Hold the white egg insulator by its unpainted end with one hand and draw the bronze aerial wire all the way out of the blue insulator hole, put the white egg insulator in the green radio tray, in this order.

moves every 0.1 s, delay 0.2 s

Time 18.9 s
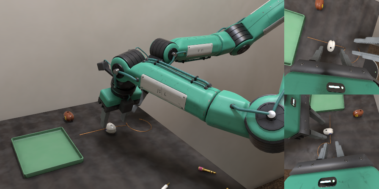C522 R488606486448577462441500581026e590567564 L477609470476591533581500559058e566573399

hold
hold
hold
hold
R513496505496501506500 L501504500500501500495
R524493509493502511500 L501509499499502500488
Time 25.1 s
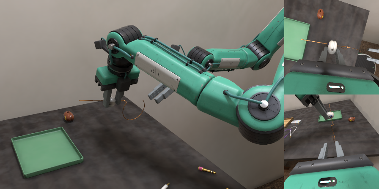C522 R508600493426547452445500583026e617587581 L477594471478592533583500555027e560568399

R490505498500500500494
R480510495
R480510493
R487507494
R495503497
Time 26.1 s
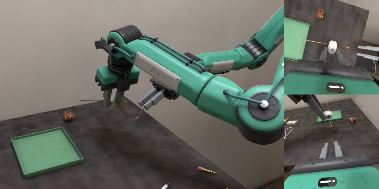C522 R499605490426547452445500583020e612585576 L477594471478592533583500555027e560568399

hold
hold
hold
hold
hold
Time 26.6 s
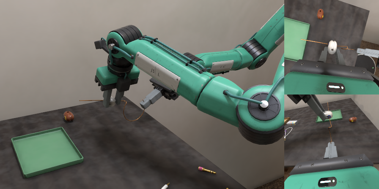C522 R499605490426547451445500583000e612585576 L477594471478592533583500555027e560568399

hold
R507498505
R514497509
R521495513
R525491516
R529488520
R532485521
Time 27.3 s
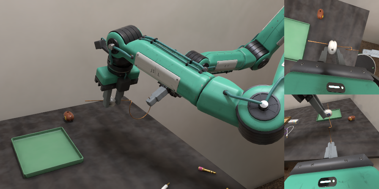C522 R505604494426547452445500583000e616586580 L477594471478592533583500555027e560568399

R532483522
R530481522e518499527
R528481520e516497527
R526481519
R522483516
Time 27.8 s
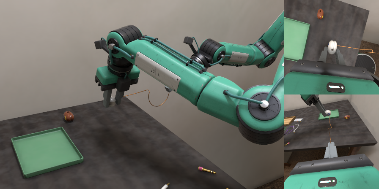C522 R521595506426547452445499583000e628589593 L477594471478592533583500555027e560568399

R518487512
R511493507
L501499500
hold
hold
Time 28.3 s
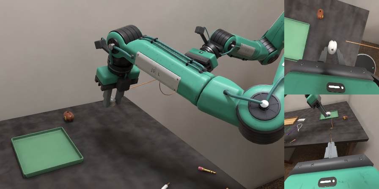C522 R530589512426547452445500583000e634588601 L477594471478592533583500555027e560568399

hold
hold
hold
hold
hold
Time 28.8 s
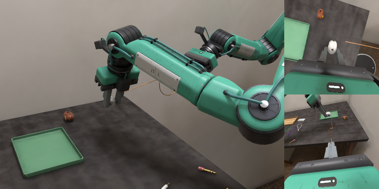C522 R530589512426547452445500583000e634588602 L477594471478592533583500555027e560568399

hold
hold
hold
hold
hold
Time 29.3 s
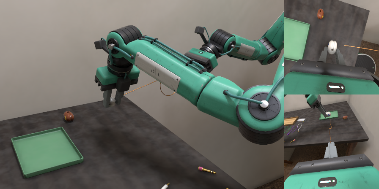C522 R530589512426547452445500583000e634588602 L477594471478592533583500555027e560568399

hold
hold
hold
hold
hold
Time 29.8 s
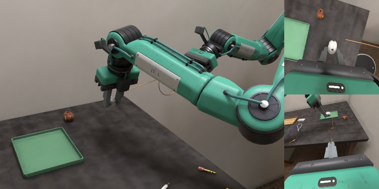C522 R530589512426547452445500583000e634588602 L477594471478592533583500555027e560568399

hold
hold
hold
hold
hold
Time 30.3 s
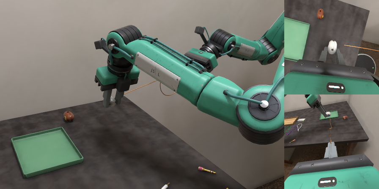C522 R530589512426547452445500583000e634588602 L477594471478592533583500555027e560568399

hold
hold
hold
hold
hold
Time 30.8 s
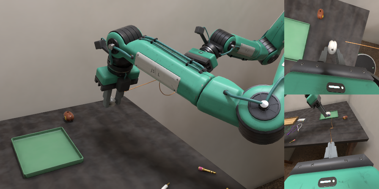C522 R530589512426547452445500583000e634588602 L477594471478592533583500555027e560568399

hold
hold
hold
hold
hold
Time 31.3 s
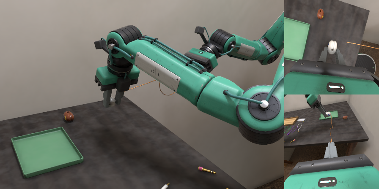C522 R530589512426547452445500583000e634588602 L477594471478592533583500555027e560568399

hold
hold
hold
hold
hold
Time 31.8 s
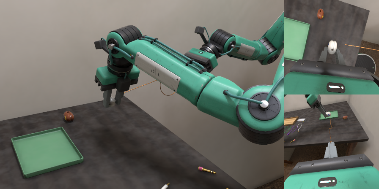C522 R530589512426547452445500583000e634588602 L477594471478592533583500555027e560568399

hold
hold
hold
hold
R500499500 L500499500
R497499500500498500500 L495500496500499500500
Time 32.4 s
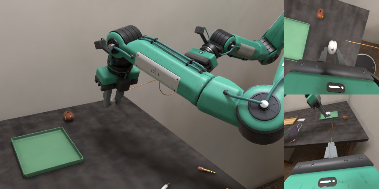C522 R530589512426547452445500583000e634588602 L477594471478592533583500555027e560568399

R492500499500496500500 L488502492500498500500
R483501497501494499500 L480505487500496500500
R476502495502492498500 L474507484500495500500
R468503493502488497500 L470508481500495501500
R463505492503486497500 L468508479500495501500
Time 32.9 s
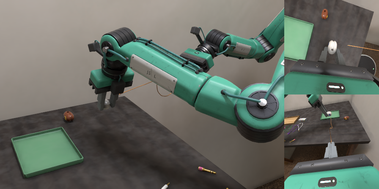C522 R526590511429548448441499580000e629585603 L471596467478592532582499558027e559567400

R461507490503485498500 L467508478499494501500e486490509
R464511486503485497500 L467509478499494500500e485489511
R469516482503486497500 L468509479500494501500e484490514
R475520479503487498500 L468509479500494501500e484489516
R485521480502488498500 L470512480499494501500
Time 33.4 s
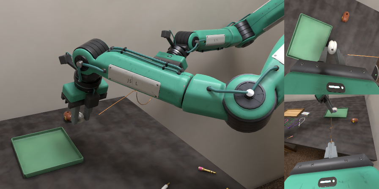C522 R506594505446554435423499563000e605568603 L454601456475592530575500566027e553563404

R492519483502490499500 L473516482499494501500
R499516490505495506500 L482520488500495501500
R505513495508499514500 L490520493500496501500
R508511498510500517500 L497515498
R507507498510500517500 L500509500499498500500
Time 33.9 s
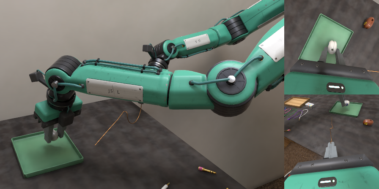C522 R497605496459558430412496548000e594564591 L438610445472592527568499573027e546559412

R507506497509500517500 L501504500
R507505497509500517500
R506504497509500517500
R506503497510500517500
R506503497510500517500
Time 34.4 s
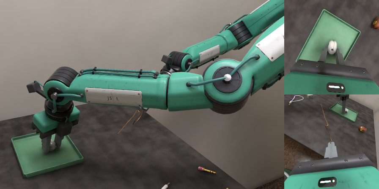C522 R501610494441554440419461544000e600570592 L437616445471592525566500575027e545559415

R506503498509500517500e525528481
R505502497508500518500e538538466
R505502497508500517500e548544448
R504502500506501510500e535530458 L502498500
Re514512480
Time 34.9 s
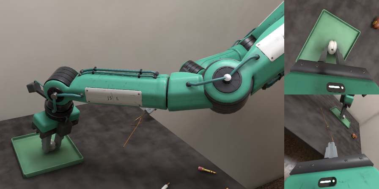C522 R503612493426542448437431534000e615585582 L437616445471592525566500575027e545559415

hold
R500500501
hold
hold
R502499500500500501500
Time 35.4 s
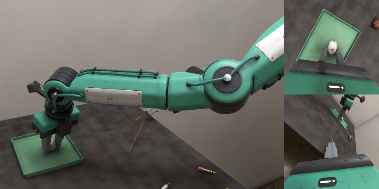C522 R503613493422538450443424531000e624593572 L437616445471592525566500575027e545559415

hold
hold
hold
hold
hold
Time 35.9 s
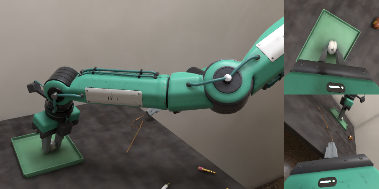C522 R504613492422538450444423531000e625593571 L437616444471592525566500575027e545559415

hold
hold
hold
hold
hold
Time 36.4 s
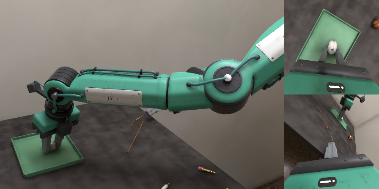C522 R504613492422538450444423531000e625593571 L437616444471592525566500575027e545559415

hold
hold
hold
R501499501500500500514 L502498501500500500523
hold
hold
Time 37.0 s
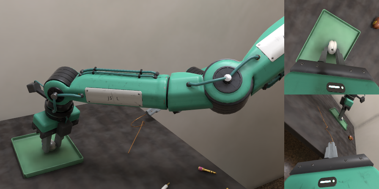C522 R504613493422538450444423531000e625593571 L437616444471592525566500575027e545559415

L501499500
R504497502 L502495499
R513494507e512505502 L505484497
R523489513e523509505 L509471494
R532480518e528509514 L513457490
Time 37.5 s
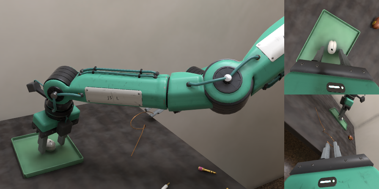C522 R504612493422538450444423530014e625593572 L437615444471592526566500575050e545559414

R534473520e525506520 L514451489
R528473517e518503518 L511456491
R519478512e511500512 L508468494
R509488506 L504484497
hold
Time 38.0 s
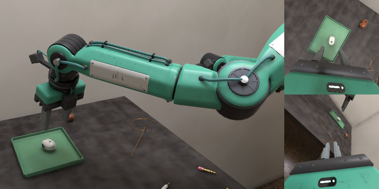C522 R519601502422538451444423530014e638597579 L443593440471592525566500575050e548557403

L501499501
hold
hold
hold
L502498500
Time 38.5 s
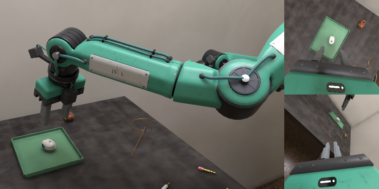C522 R520600503422538450444423530014e640597581 L443591439471592526566500575050e548556402

hold
hold
hold
hold
hold
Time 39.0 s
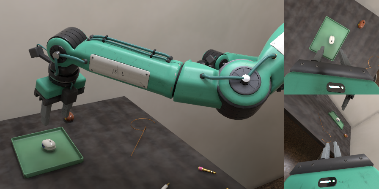C522 R520600503422538450444423530014e640597581 L443591439471592526566500575050e548556402

done
